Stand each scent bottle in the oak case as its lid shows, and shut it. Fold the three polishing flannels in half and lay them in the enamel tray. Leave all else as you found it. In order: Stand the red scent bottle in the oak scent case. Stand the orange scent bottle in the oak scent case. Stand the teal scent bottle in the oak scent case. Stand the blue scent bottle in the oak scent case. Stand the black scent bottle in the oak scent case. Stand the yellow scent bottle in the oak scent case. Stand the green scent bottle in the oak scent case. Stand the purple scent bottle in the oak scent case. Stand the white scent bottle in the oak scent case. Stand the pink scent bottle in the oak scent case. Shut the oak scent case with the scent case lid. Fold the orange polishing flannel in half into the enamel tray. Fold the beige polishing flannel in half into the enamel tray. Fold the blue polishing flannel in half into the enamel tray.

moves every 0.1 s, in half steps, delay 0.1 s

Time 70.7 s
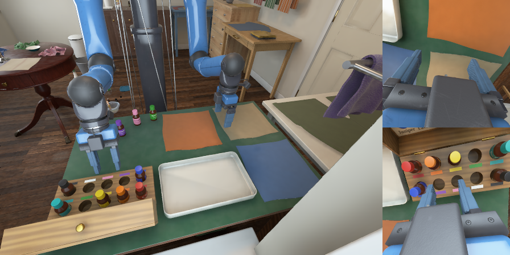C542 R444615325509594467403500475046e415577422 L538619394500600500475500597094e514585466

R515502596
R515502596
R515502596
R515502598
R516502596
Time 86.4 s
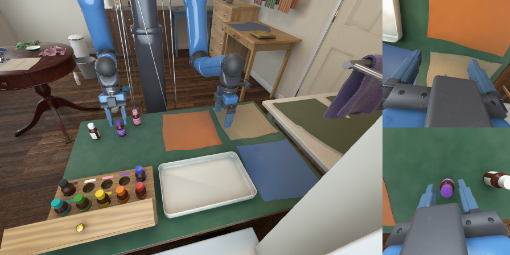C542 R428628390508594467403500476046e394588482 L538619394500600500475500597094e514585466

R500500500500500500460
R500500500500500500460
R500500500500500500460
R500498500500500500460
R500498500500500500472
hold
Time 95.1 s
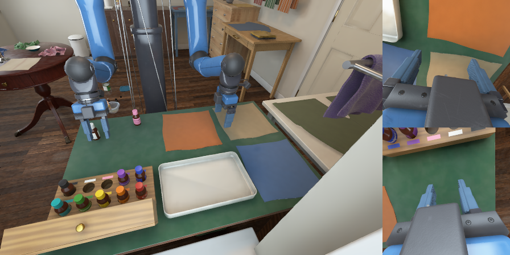C542 R422616360509594467403500475046e403589453 L538619394500600500475500597094e514585466

R439500571
R441502571
R444504567500500500500
R455514554
R469522537
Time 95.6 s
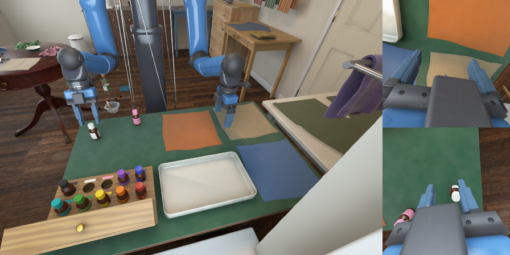C542 R407616377509594467403500475046e400590473 L538619394500600500475500597094e514585466

R484526519
R493522507
R498512502
hold
R500500500
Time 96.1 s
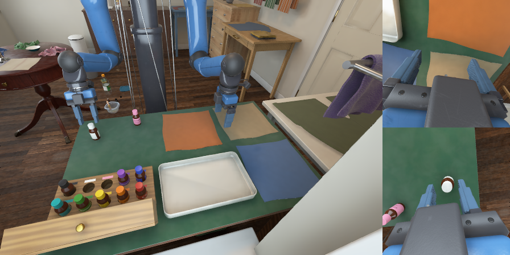C542 R401621385509594467403500475046e401589480 L538619394500600500475500597094e514585466

hold
R500502500
R500514498
R500524496
R500526498
R500520498
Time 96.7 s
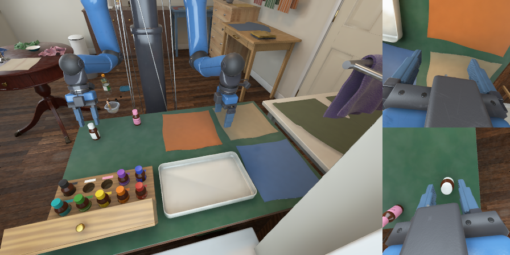C542 R401624384509594467403500475046e401589481 L538619394500600500475500597094e514585466

R500514500
R500508500
hold
hold
R500500500500500500460
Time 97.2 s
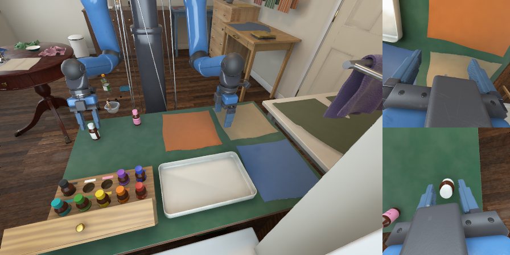C542 R401628384509594467403500475046e401589481 L538619394500600500475500597094e514585466

R500500500500500500460
R500500500500500500460
hold
R500500500500500500460
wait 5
R500490500
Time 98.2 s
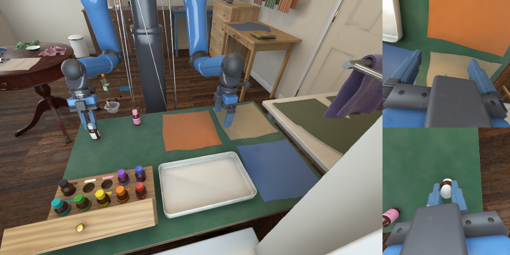C542 R401628384508594467403500475021e401589481 L538619394500600500475500597094e514585466

R500480500
R500466500
R502454498
R506444482
R511442465
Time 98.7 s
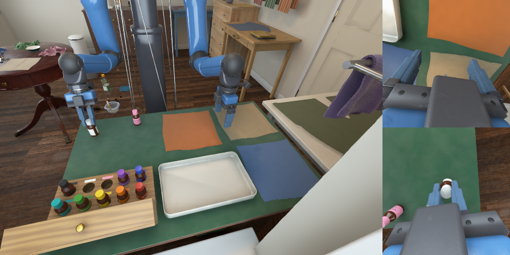C542 R402621384508594467403500475021e401589479 L538619394500600500475500597094e514585466

R519460443
R525482428498500500500
R527494424
R527498424
R527498422
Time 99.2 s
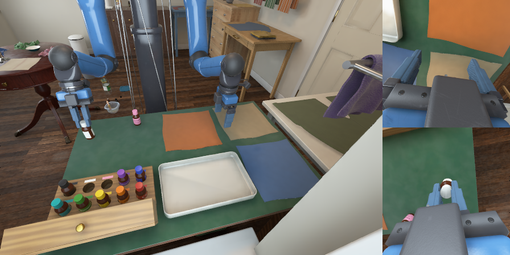C542 R406613370508594467403500475021e400590461 L538619394500600500475500597094e514585466

R527498422
R527498424
R527498424
R525498424
R527498424
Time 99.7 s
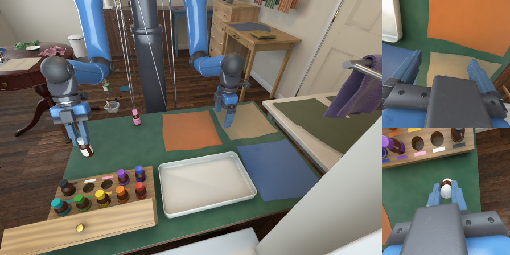C542 R414613349508594467403500475021e403586440 L538619394500600500475500597094e514585466

R527498422
R525498424
R522502434
R519508447
R513516465
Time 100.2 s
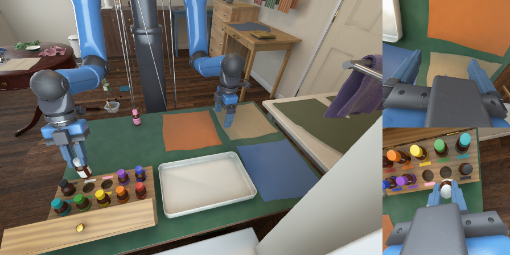C542 R422613326508594467403500475021e406578422 L538619394500600500475500597094e514585466

R506520480
R501518492
R500514498
hold
hold
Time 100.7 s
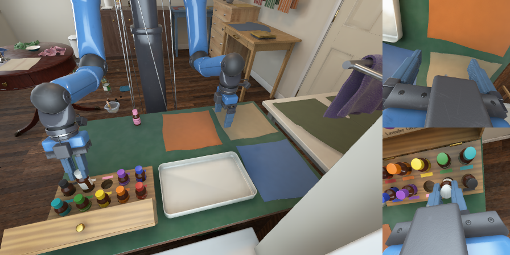C542 R424618320508594467403500475021e407576418 L538619394500600500475500597094e514585466

hold
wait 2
R498502500
R498506500
R498508500
R498508500
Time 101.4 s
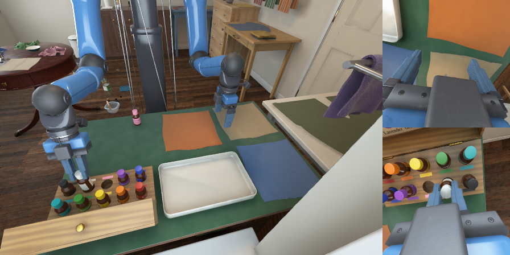C542 R424619320508594467403500475021e407576418 L538619394500600500475500597094e514585466

R500508500
R500510500
R500510502
R500508502
R500508500
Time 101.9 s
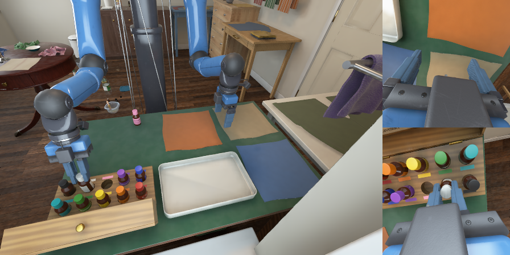C542 R423622320508594467403500475021e407576418 L538619394500600500475500597094e514585466

R500510500
R500508500
R500508502
R500510502
R500510500
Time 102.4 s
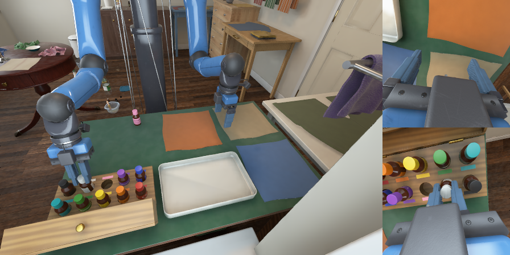C542 R423624320508594467403500475021e407577419 L538619394500600500475500597094e514585466

R500508500
R500508500
hold
R500500500
hold
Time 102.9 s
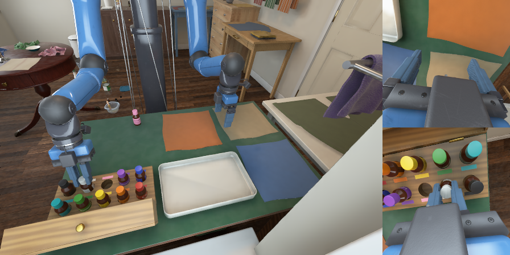C542 R423626320508594466403500475021e407577419 L538618394500600500475500597094e514585466

hold
hold
hold
hold
R500500500500500500525
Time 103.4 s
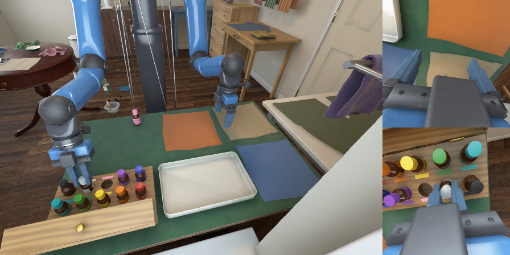C542 R424626320508594467403500475021e407577419 L538619394500600500475500597094e514585466

hold
hold
hold
hold
hold
hold
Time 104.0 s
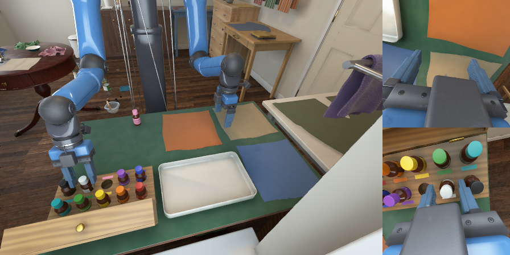C542 R424626320508594467403500475046e407577419 L538619394500600500475500597094e514585466

hold
R500490502
R500476502
R500460502
R501452510
R508460541
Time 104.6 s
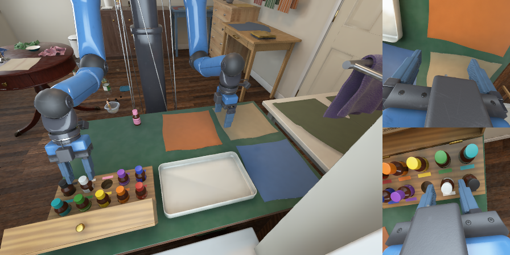C542 R423620320508594466403500475046e407577418 L538619394500600500475500597094e514585466

R515474576
R518488592
R519496596
R519500596
R519502596
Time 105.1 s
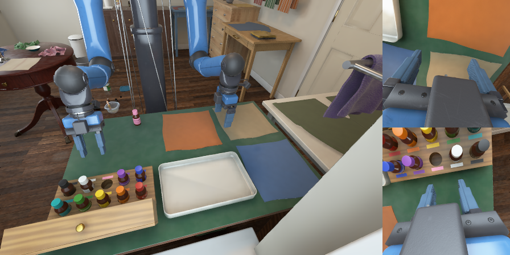C542 R428615342508594466403500475046e407584434 L538619394500600500475500597094e514585466

R517502596
R519502596
R519502598
R519502598
R519502596502498500500
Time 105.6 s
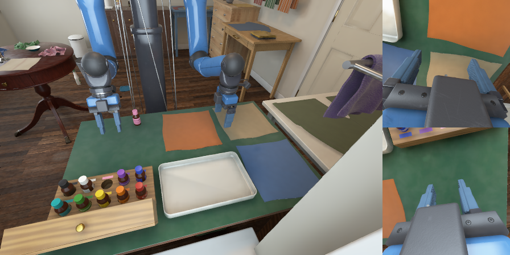C542 R433615368508594466403500475046e404589456 L538619394500600500475500597094e514585466

R518500594
R517500596
R519502596
R519502596
R518504592
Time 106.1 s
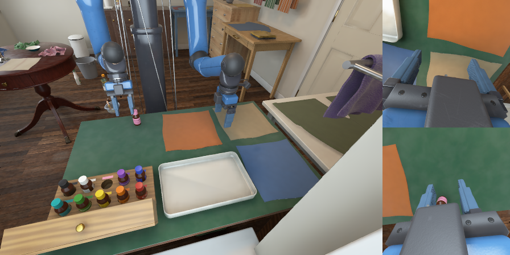C542 R438615395508594467403499475046e394589476 L538619394500600500475500597094e514585466

R513512573
R509522551
R507526529
R503524512
R502514504
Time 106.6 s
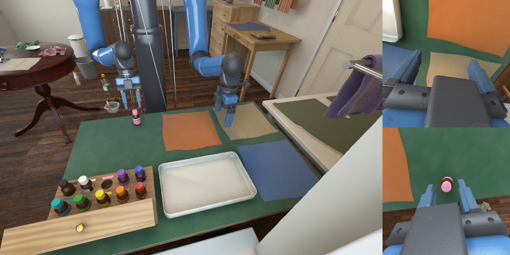C542 R440619410508594467403499475046e382586484 L538619394500600500475500597094e514585466

hold
R500500500
hold
R500502500
R500514498
R500528496
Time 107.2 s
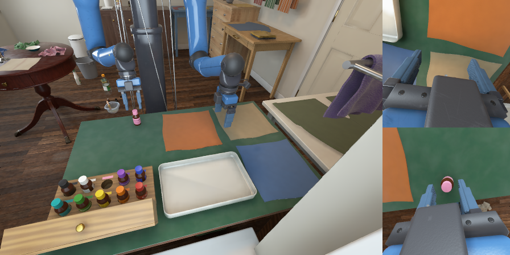C542 R441621410508594467403500475046e382586485 L538619394500600500475500597094e514585466

R500530496500502500500
R502522498
R502514500
R500510500
hold
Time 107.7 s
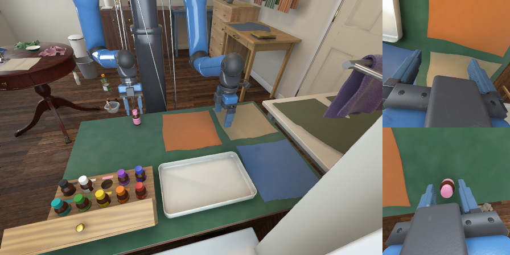C542 R441627409508594467403500476046e381586485 L538619394500600500475500597094e514585466

hold
R500500500500500500460
R500500500500500500460
R500500500500500500460
hold
R500500500500500500469
hold
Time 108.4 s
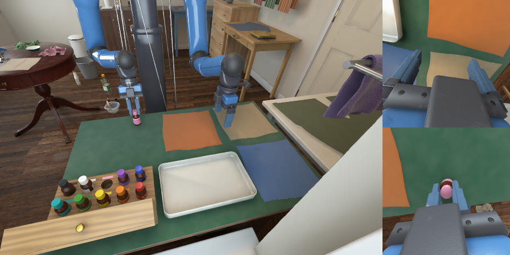C542 R441628409508594467403500476022e381586485 L538619394500600500475500597094e514585466

hold
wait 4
R500490500
R500480500
R500466500
R500454498
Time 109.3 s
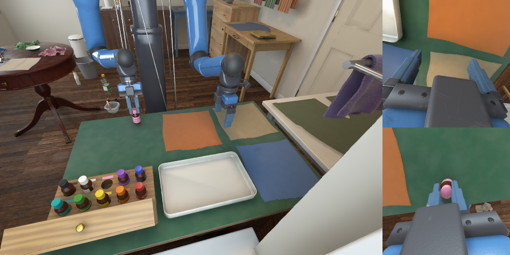C542 R441625409508594467403500475021e382586485 L538619394500600500475500597094e514585466

R498444482
R497442462
R495460441
R495482425
R493496417
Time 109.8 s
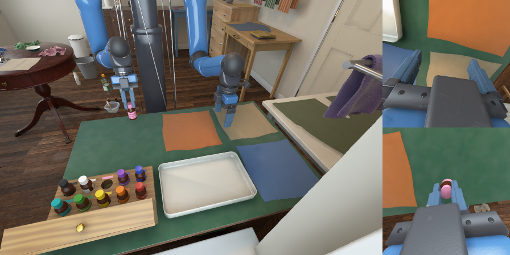C542 R440613399508594467403500475021e390588479 L538619394500600500475500597094e514585466

R491498417
R491498419
R493498419
R493498419
R493498419
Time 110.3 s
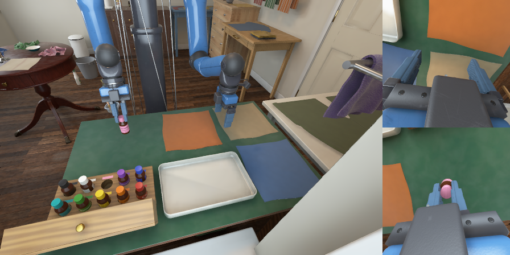C542 R438613376508594467403500475021e402590463 L538619394500600500475500597094e514585466

R493498419
R491498419
R491498419
R493498419
R495498417
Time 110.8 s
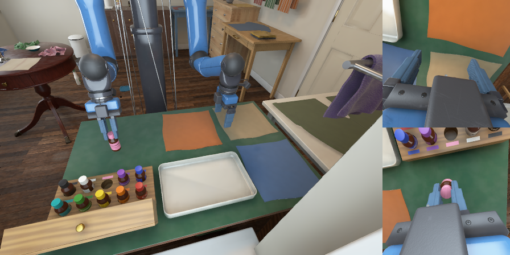C542 R436613353508594467403500476021e407587445 L538619394500600500475500597094e514585466

R497498417
R499498418498500500500
R503498422
R504502432
R505506444
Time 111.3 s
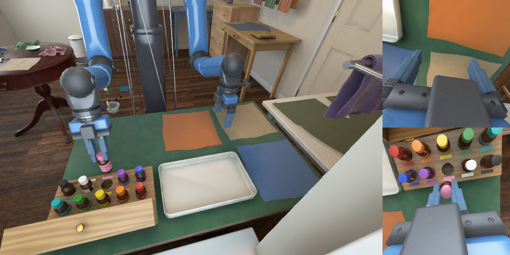C542 R436613331508594467403500475021e411580426 L538619394500600500475500597094e514585466

R505516462
R506522478
R503520492
R500512498
R500506502
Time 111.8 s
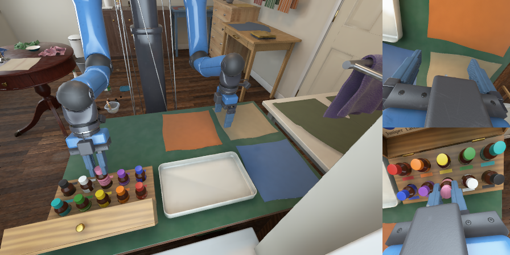C542 R437617323508594467403500475021e412576419 L538619394500600500475500597094e514585466

hold
hold
hold
R500502500
R500504500
R500506500
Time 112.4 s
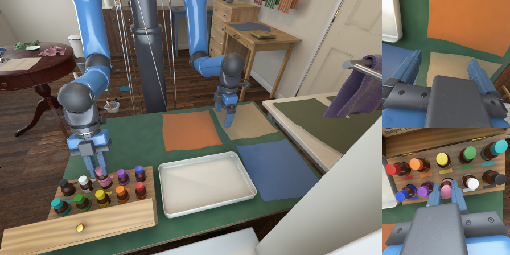C542 R437619323508594467403500475021e412576419 L538619394500600500475500597094e514585466

R500508500
R500508500
R500508500500498500500
R500510502
R500510502
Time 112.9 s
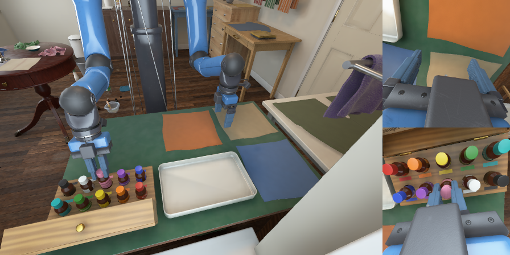C542 R437621323508594467403500475021e412576419 L538619394500600500475500597094e514585466

R500510500
R500508500
R500508500
R500508502
R500508502
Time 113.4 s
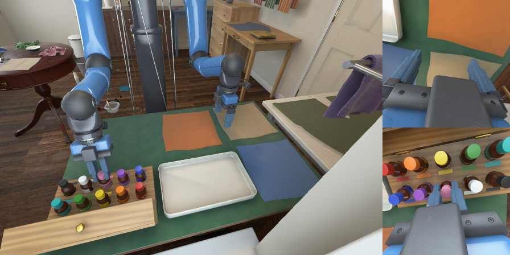C542 R437624323508594467403500475021e412577420 L538619394500600500475500597094e514585466

R500510500
R500510500
R500508500
R500506502
R500506502
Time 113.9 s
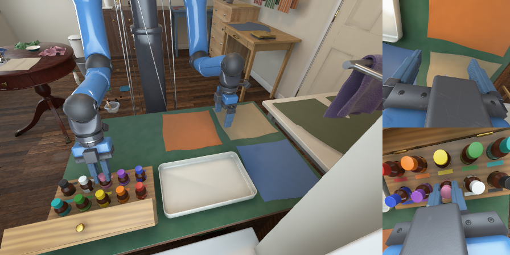C542 R437626323508594467403500475021e412577420 L538618394500600500475500597094e514585466

hold
hold
R500500500500500500500
hold
hold
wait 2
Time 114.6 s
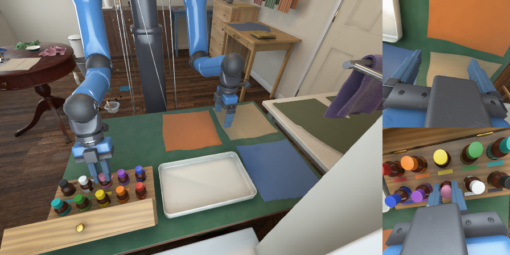C542 R437626323508594467403500475021e412577420 L538619394500600500475500597094e514585466

hold
R500498500
hold
R500500500500500500525
hold
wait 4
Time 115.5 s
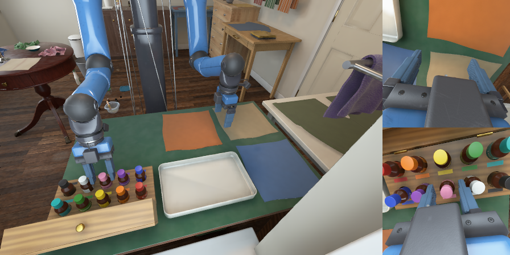C542 R437626323508594467403500475046e412577420 L538619394500600500475500597094e514585466

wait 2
R500494502
R500488502
R500476500
R500462498
R503444494496500498500
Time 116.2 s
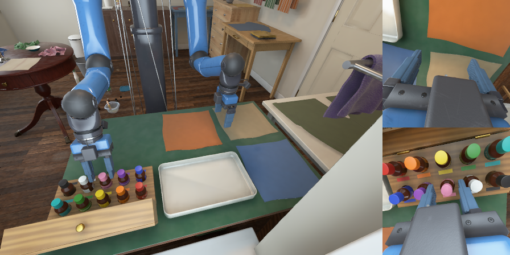C542 R437622323508594467403500475046e412577420 L538619394500600500475500597094e514585466

R503434486492500497497
R506432474488502497500
R509434463484502497500
R510444451484500495500
R513452445484500495500
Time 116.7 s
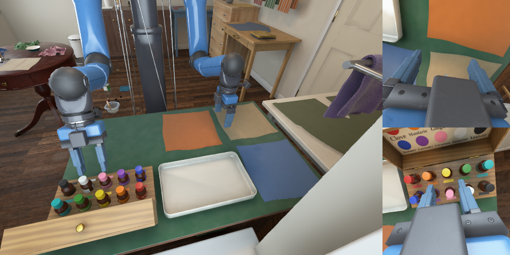C542 R439605317511590457403500475043e413575417 L538619394500600500475500597094e514585466

R513460447484500497495
R510468455486500497493
R507476465490500497500
R506480472492500497500
R506486482494500499500
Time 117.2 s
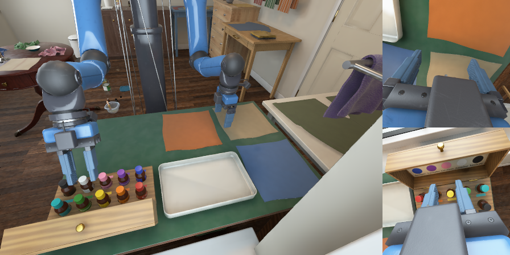C542 R442596304514584447403500475036e415569410 L538619394500600500475500597094e514585466

R503490488496500500500
hold
hold
hold
R501500492
R504502482
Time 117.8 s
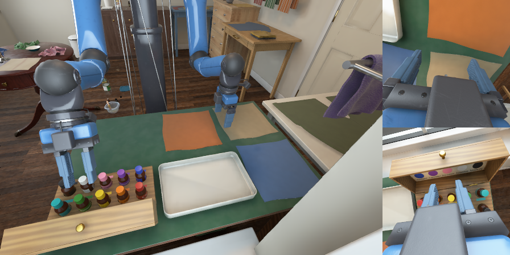C542 R442594302514582445403500475036e415568408 L538619394500600500475500597094e514585466

R507504470
R509508463502500500500
R512510455504500500500
R512508453504500502500
R512506461
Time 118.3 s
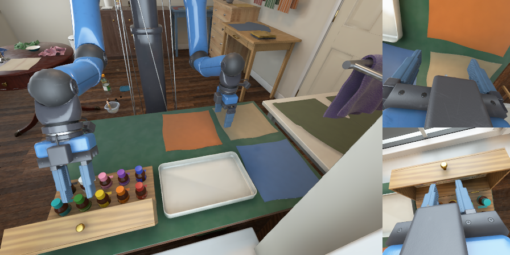C542 R445596293514583447403501475036e417561401 L538619394500600500475500597094e514585466

R509504471502500500500
R506502480
R503500486
hold
R500500498
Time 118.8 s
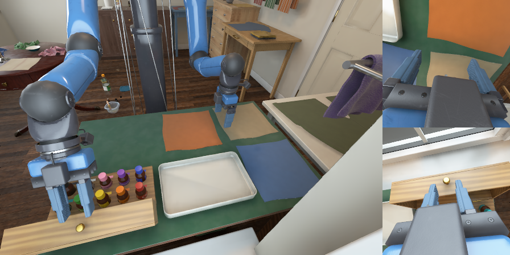C542 R447598285513584448403500475036e419551393 L538619394500600500475500597094e514585466

hold
hold
R501510494
R503520486502500502500
R503522486
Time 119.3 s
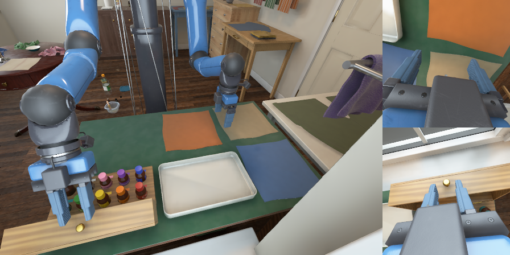C542 R447600284513584448403500475036e419549392 L538619394500600500475500597094e514585466

R505516490
R503510494
R500504496
R500502498
hold
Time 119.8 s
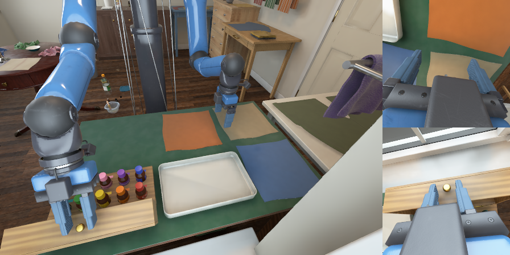C542 R448603281513585449403500475036e420543388 L538619394500600500475500597094e514585466

hold
R500500502500500500495
hold
hold
hold
